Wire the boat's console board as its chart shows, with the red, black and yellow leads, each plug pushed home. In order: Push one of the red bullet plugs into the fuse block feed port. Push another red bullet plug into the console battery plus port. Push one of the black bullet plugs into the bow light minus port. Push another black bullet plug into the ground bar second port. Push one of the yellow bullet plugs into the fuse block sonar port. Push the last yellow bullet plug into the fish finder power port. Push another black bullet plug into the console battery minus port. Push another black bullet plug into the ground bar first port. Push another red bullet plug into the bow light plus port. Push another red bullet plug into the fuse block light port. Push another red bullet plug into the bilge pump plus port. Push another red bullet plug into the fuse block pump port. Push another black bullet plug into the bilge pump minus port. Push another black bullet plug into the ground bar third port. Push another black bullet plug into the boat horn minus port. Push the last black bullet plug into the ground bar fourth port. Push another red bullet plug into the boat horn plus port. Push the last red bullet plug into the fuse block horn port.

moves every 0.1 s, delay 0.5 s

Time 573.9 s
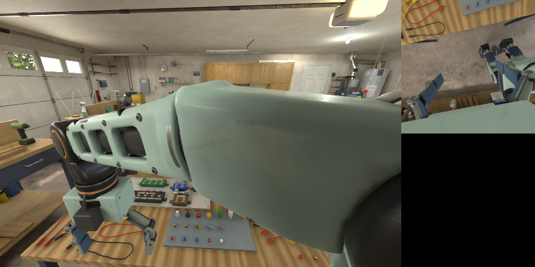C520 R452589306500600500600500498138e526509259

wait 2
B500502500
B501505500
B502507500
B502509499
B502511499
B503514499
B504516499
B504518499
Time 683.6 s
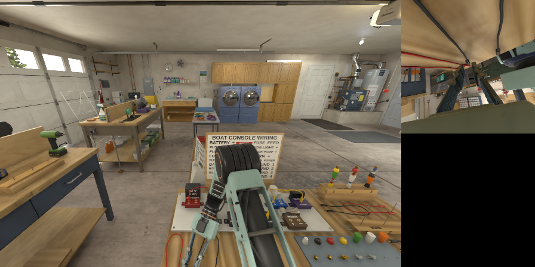C520 R489658330459561432586500449024e522545326

R499504497
R499505497
R499505498
R499504498
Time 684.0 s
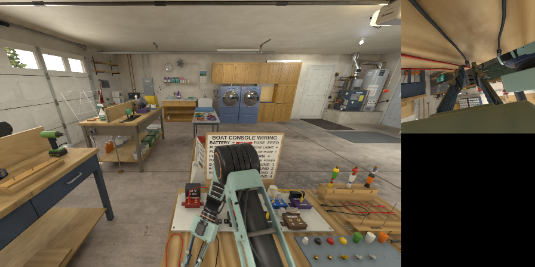C520 R489660328460562432586500449024e521544325

R499504498
R499504498
hold
hold
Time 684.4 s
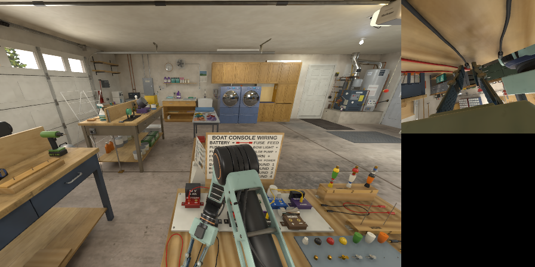C520 R488662327460561432586500449024e521545326

R499503499
R500501500500500499490
R500501500500500500490
R500501499500500500479
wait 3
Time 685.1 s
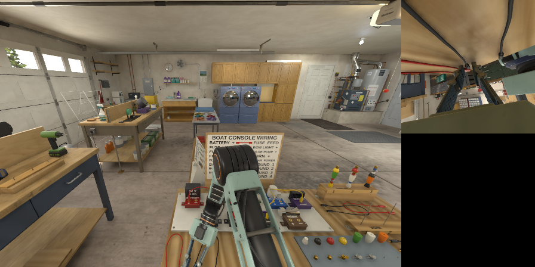C520 R488663327459561432586500449023e521546327

hold
hold
R500497500
R500493501501500499500
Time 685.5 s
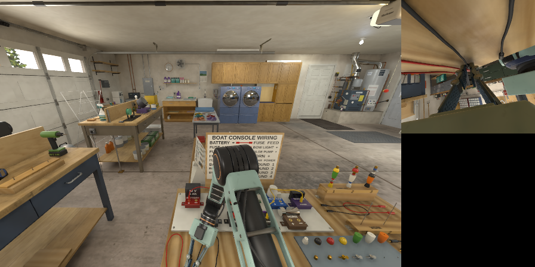C520 R488663327459561432586500449011e521546326

R500485501503499499500
R501478502505498498500
R501472506508497495500
R501467510511495493500
R501467515513494493500
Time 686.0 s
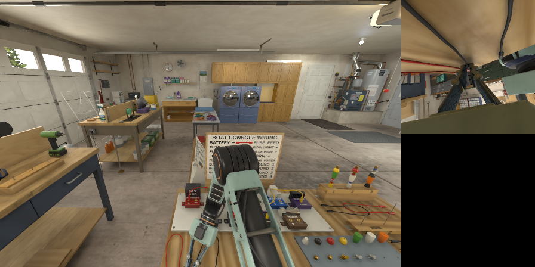C520 R488662326460562432586500449010e521546326

R502468521515494493500
R502471526516494492500
R502475529516494492500
R502479532516494493500
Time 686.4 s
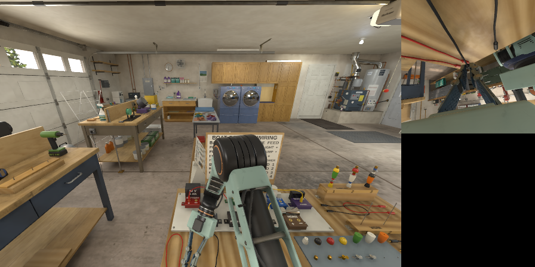C520 R488651328465570438587500452010e520536318

R503482534517494494500
R503484537517494494500
R503487538517494494500
R503490538517494495500
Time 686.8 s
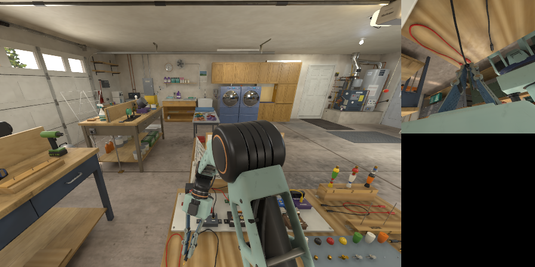C520 R489638338480586454592500460010e518525303

R503491538518494495500
R503493539518494495500
R502495540518494496500
R503497541518494496500
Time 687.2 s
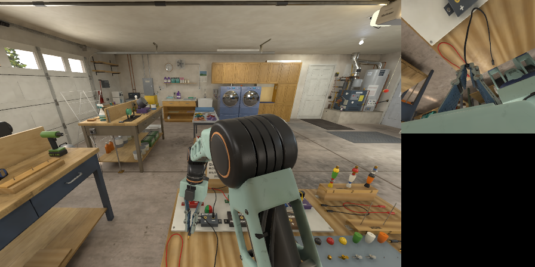C520 R491630354492597476595500468010e517521296

R503498540519494497500
R502501540519494497500
R503503539518494497500
R503506540519494498500
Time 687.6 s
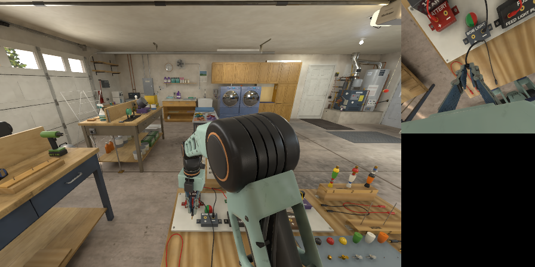C520 R492626371501600502597500477010e515519294

R503510537518495499500
R503514533517495499500
R502519527516495499500
R501522518512496499500
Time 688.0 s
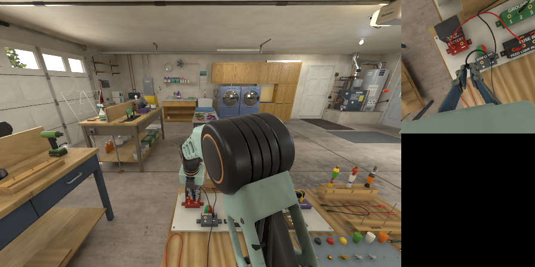C520 R493626389504596529599500486010e514520293

R501524510508497500500
R501522505504499500500
R501518501
R501512500
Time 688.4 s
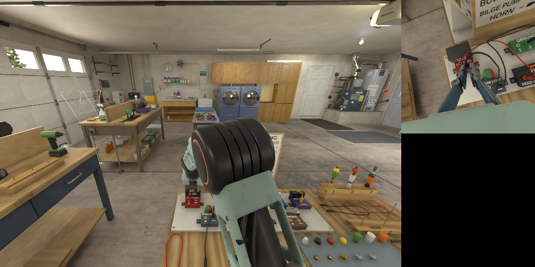C520 R494631405503585553600500494010e510522296

R501508499500500500500
R500504500
hold
hold
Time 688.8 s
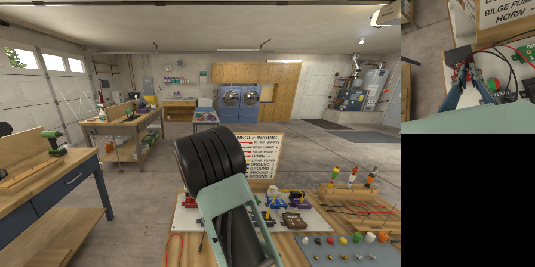C520 R494640409501579562600500498010e503527300

hold
hold
R499501498
R499503497501500500500
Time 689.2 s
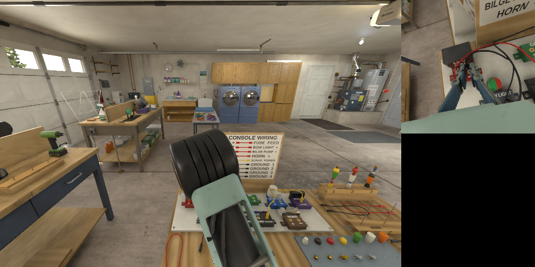C520 R495643409501579562600500498010e501529301

R499505496
R499507496501500500500
R499507497
R499507499
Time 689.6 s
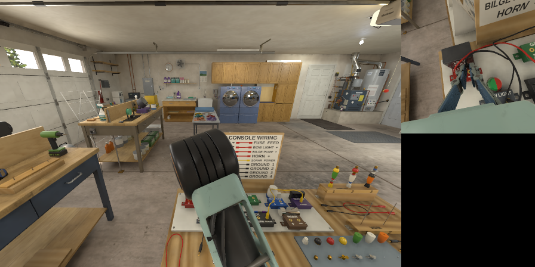C520 R495643409501579562600500498010e501529301

R500506500
R500505500
R500503500
R500503500
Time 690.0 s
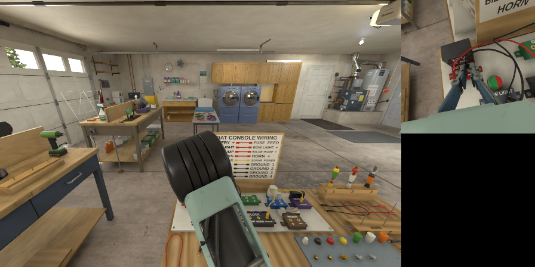C520 R494645407501578563600500498010e498530300

hold
hold
hold
R500503500
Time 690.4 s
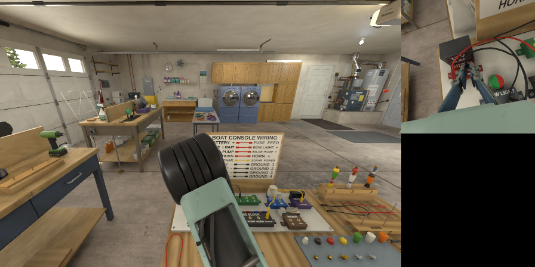C520 R494648407501578563600500498010e497531301

R500506500
R500509500
R500512499
R500513498
R500516498
R500515499
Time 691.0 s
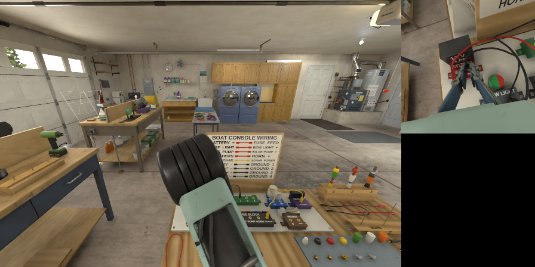C520 R494648407501578563600500498010e496531302

R500513498
R500509498
R500505499
R500502499
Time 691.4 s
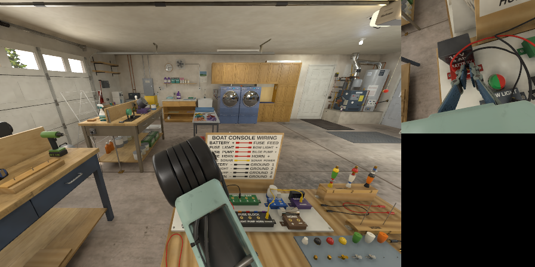C519 R494650408501577564600501498010e494533303

R500499499
R500498499
hold
hold
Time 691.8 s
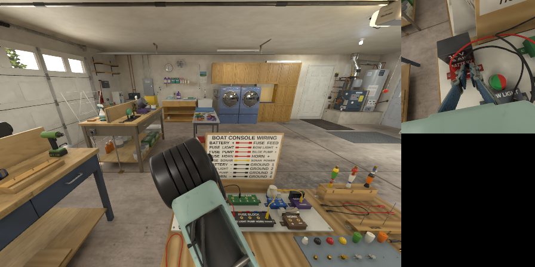C519 R494651408501576565600501498010e493534303

R500500500
hold
hold
hold
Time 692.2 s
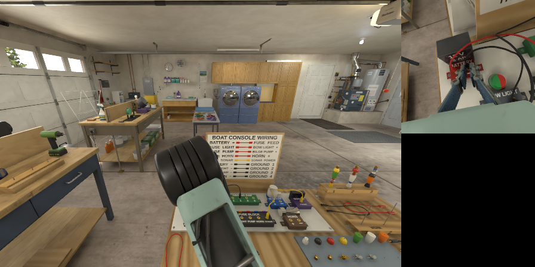C520 R494651407501578563600500498010e495533302

R500500499500500500515
hold
hold
hold
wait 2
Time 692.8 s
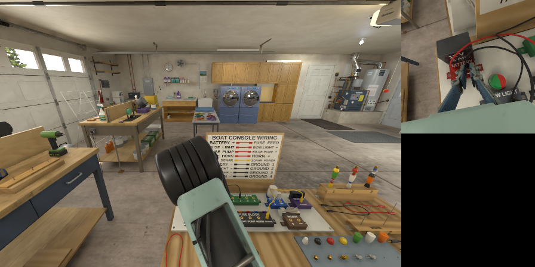C520 R494651408501578563600500498010e495533303

R500498500
R500494498
R500488496
R500479494
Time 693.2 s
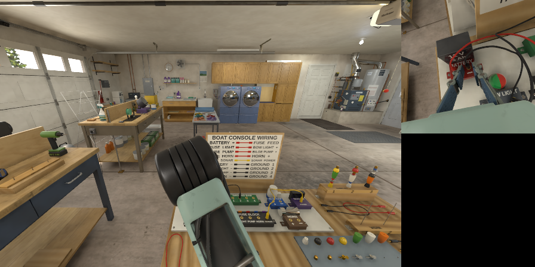C520 R494651407501578563600500498025e495533302

R500469493500500500504
R500460492
R501454491
R502452490499500500500
R502452489496501500500
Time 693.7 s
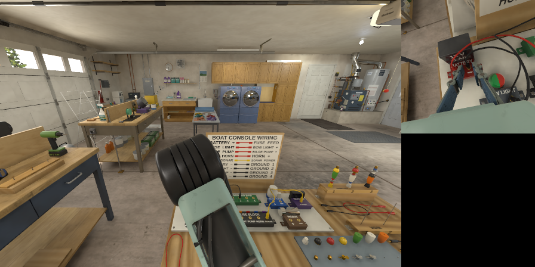C520 R494648406501578563600500498025e496531301

R502456487493501500500
R503462486490501500500
R504469484487502500500
R503477482484502500500
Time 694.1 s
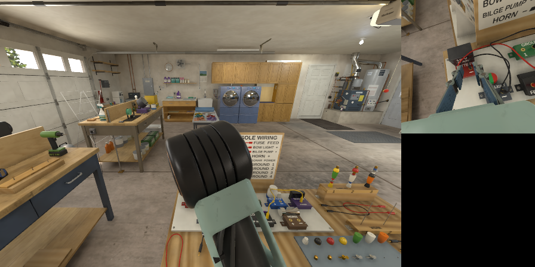C520 R494631403501578563600500498030e503522291

R503483480481502501500
R504490479481502501500
R504497477481501501500
R505504476480502501500
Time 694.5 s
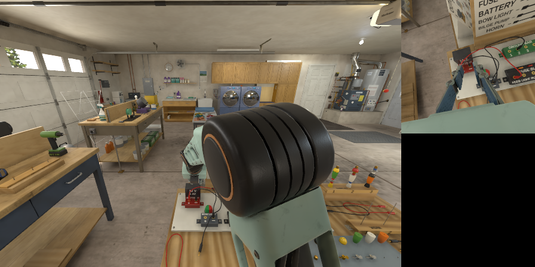C520 R495611397502583555600500497030e515515282

R505512478480502502500
R504518481480502502500
R503522483481502501500
R503524485481502501500
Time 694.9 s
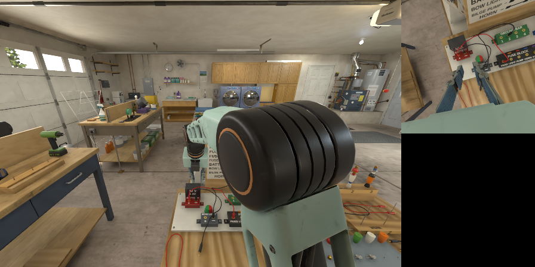C520 R497603388502595532600500494030e518515283

R502525487481502502500
R502525490481502502500
R502526491481502502500
R502526493482502502500
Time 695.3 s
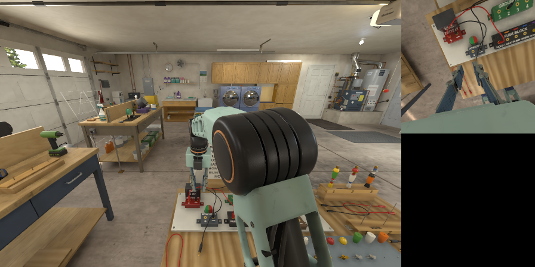C520 R499607378500600504600500491029e517518292

R501526493482502503500
R501528494482502503500
R501533496483502502500
R500537496485502502500
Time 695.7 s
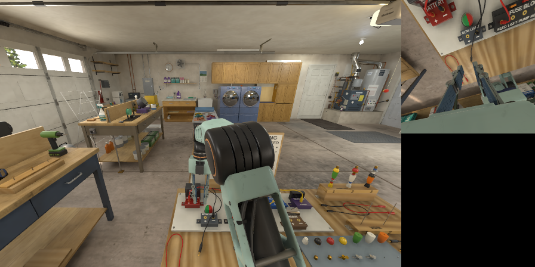C520 R500618372497597475599500489030e514527306

R500539496489501502500
R501538497492501501500
R500532499495501501500
R500524500
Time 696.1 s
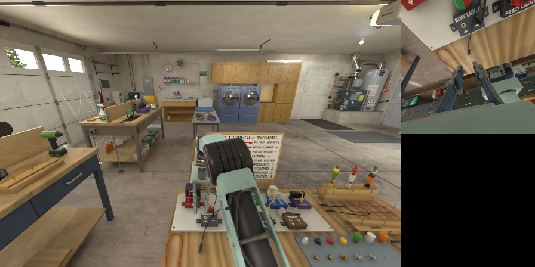C520 R501629369493586449599500486030e515542322

R501515500500500500500
R500507500
R500503500
hold
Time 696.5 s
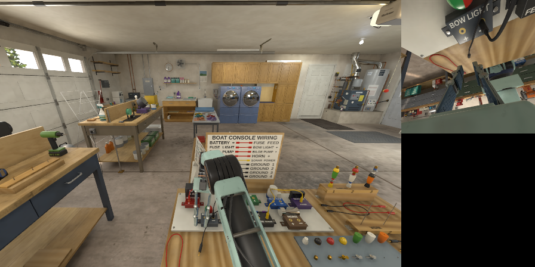C520 R501646368489575434599500484030e515559333

hold
R500501497502501500494
R500502494505502499500
R501503489510504498500e494466481
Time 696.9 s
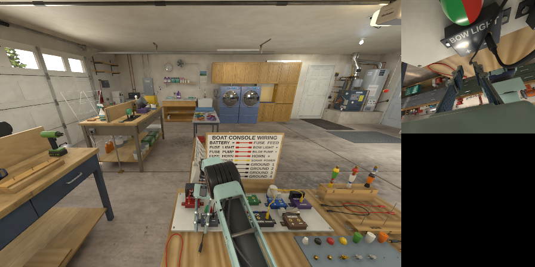C520 R501654368489573433599500484030e516564336

R502505484513506497500e493457473
R502506481514507497500
R502506482513507497500
R501507485510505497500
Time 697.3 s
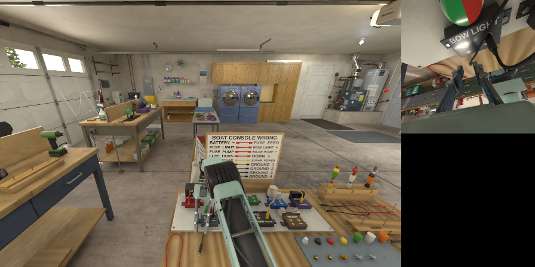C520 R501654367488574433599500483029e516563335

R500508489507503497500
R499509493
R499507496
R499505498
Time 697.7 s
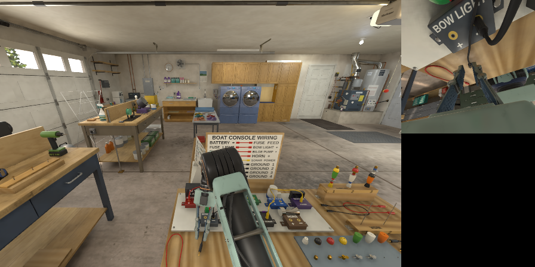C520 R501656361486585449597500475023e513546325

hold
R500501500
R500501500500500500476
hold
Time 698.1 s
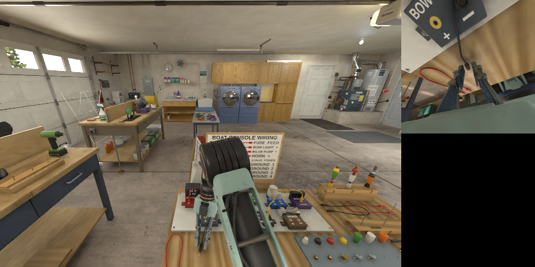C520 R501660356487590459595500469024e512538318

hold
hold
hold
hold
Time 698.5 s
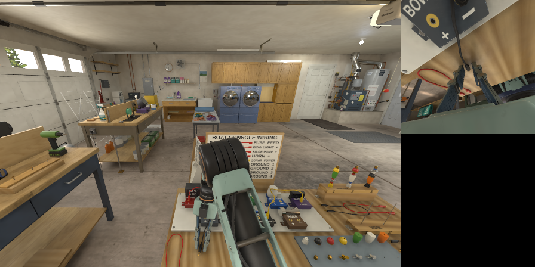C520 R501661355487590459595500469024e512539318

hold
hold
R500496500
R500492501
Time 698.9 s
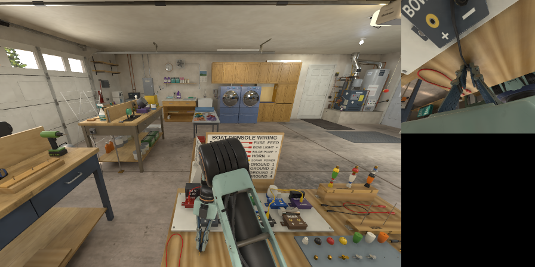C520 R501661355487590459595500469011e512539318

R501483502503501499500
R502475503506501498500
R505467506510501497500
R509462511513501496500
R513462517515501495500
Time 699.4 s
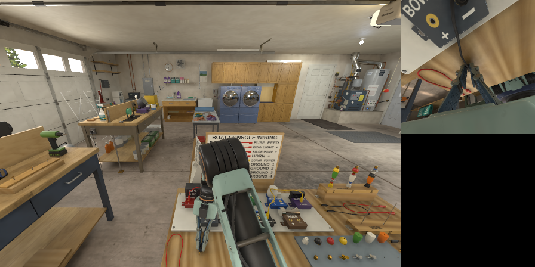C520 R501661355487590459595500469011e512539318

R518464523517502494500
R522469528517502493500
R525474531518502493500
R526480535518502493500
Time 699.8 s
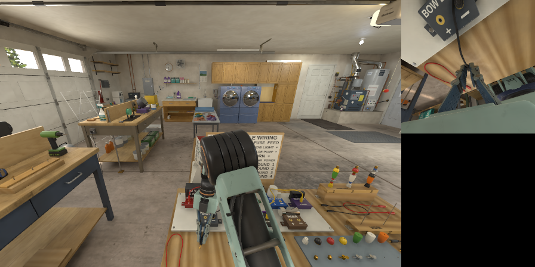C520 R502650357489594468595500468011e513530309

R528483537518502493500
R529488538518502493500
R531491539519502492500
R531496539519502492500
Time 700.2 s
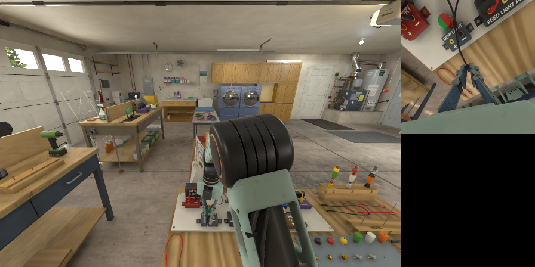C520 R510634366497600493594500466011e516520296

R530500539518502492500
R530505539518502492500
R529510537518502492500
R526518533518502492500
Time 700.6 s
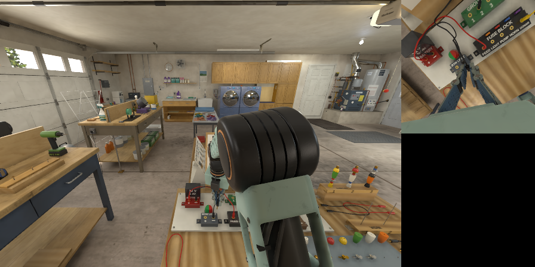C520 R522627382508598519593500463011e518517290

R521523526516501493500
R514525518512501494500
R509526510508501496500
R505524505
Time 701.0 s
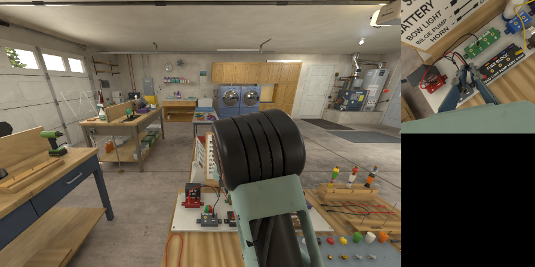C520 R536626399519588544592500460011e516519293

R502519501501500499500
R500513499
R500508499
R500504500
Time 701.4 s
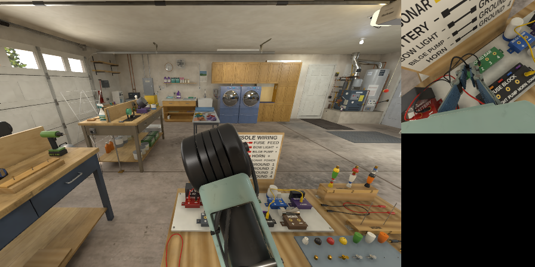C520 R545635411529573562591500458011e504528303

R500502500
hold
hold
hold
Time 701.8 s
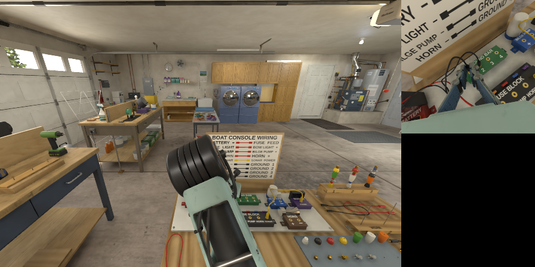C520 R546643412530570564591500458011e499535308

R500502501
R500504501501500500500
R500506502
R500507502
R500506501
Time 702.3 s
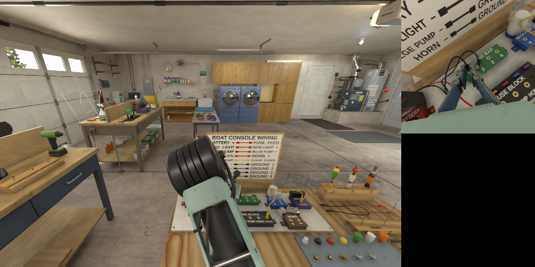C520 R546645412530570564591500458011e499535308

R501505500
R501505500
R500505500
R500503500
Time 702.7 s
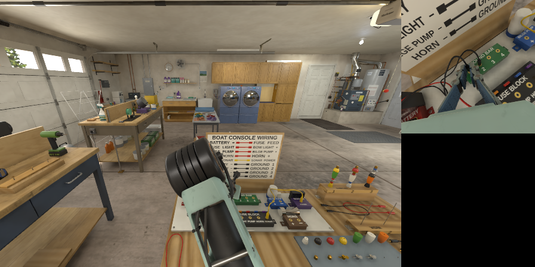C520 R546647413530570565591500458011e498537309

R500502499
R500502500
hold
hold
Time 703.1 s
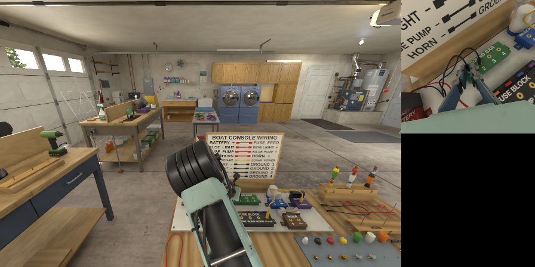C520 R546649413530570565591500458011e498538311

R500503499
R500506499
R500509499
R500512499
R500513499
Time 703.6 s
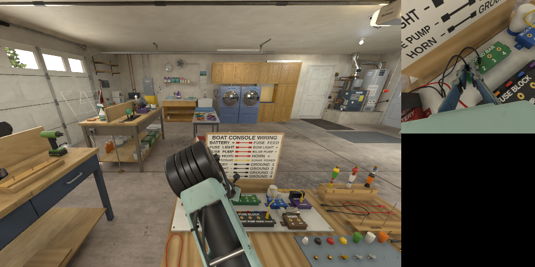C520 R546650413530570565591500458011e497539312

R499516499
R500514499
hold
R500510499
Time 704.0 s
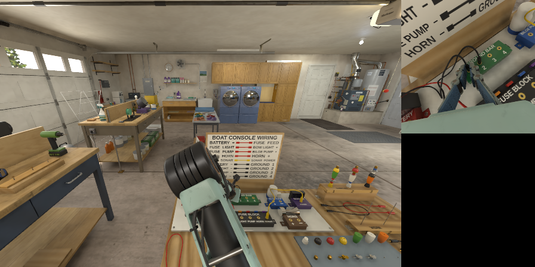C520 R546651413530569566591500458011e497540312

R500506499
R500502499
R500500500
R500499499
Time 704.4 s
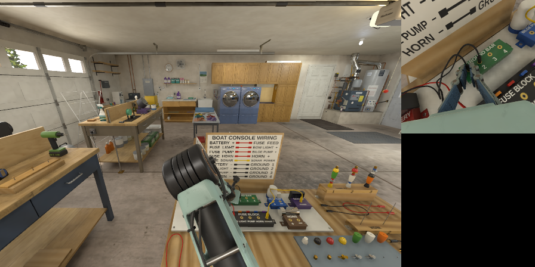C519 R546652414531568567591501458011e495542314

hold
R500499499
hold
R500499499500500500515
